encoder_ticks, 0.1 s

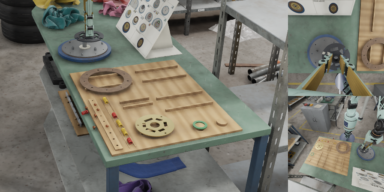R joints -60 38 104 -1 39 29, 414 657 137, 1 -1 -100, 53 -84 1, 32. Torso joints 164. Base. Camera 1235 -1117 919, -26 83 -50, 95 32 4
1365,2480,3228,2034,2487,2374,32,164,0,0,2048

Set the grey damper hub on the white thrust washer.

1332,2485,3211,2050,2492,2435,0,164,0,0,2048
